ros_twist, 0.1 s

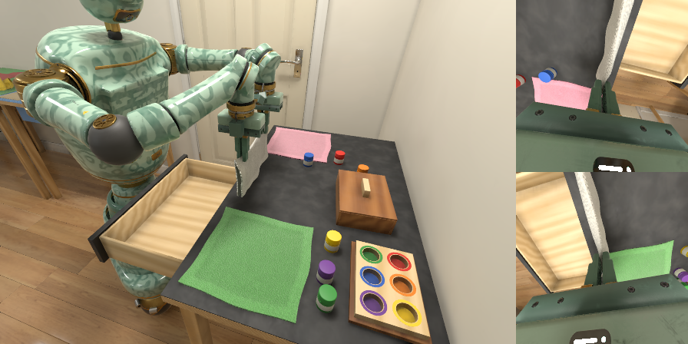R 548 -111 947, 0 -1 -100, 100 1 0, 5. L 551 72 948, 0 1 -100, -100 0 0, 4. Base. Camera 767 -662 1298, -25 79 -56, 95 31 1

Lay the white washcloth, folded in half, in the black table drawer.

right_twist: {linear: {x: -0.087, y: -0.025, z: -0.003}, angular: {x: 0.00, y: 0.00, z: 0.00}}
right_gripper: {position: 0.000}
left_twist: {linear: {x: -0.087, y: -0.031, z: 0.001}, angular: {x: -0.04, y: -0.02, z: 0.00}}
left_gripper: {position: 0.000}
cmd_vel: {linear: {x: 0.000, y: 0.000}, angular: {z: 0.00}}
